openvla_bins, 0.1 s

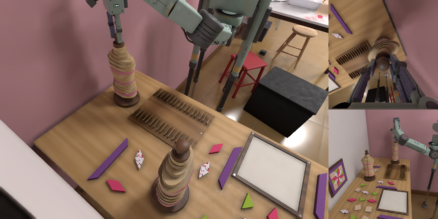R -181 -290 697, -6 65 76, -45 -70 56, 36. Base. Camera 695, 6 -65 -76

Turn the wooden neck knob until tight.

128 128 128 128 128 128 99 128 128 128
